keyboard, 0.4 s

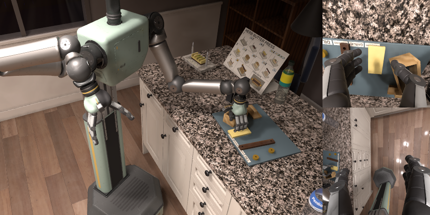R -163 736 789, 39 90 -18, -83 26 -49, 126, tips 0 -75 145, 23 74 147, 0 74 147, -23 74 147. L 408 1097 1211, 2 100 -3, -31 3 95, 68, tips 0 44 145, 23 -42 147, 0 -42 147, -23 -42 147. Base. Camera 1187, 1 63 77, 100 -1 0

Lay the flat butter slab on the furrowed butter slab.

L> d6 f47
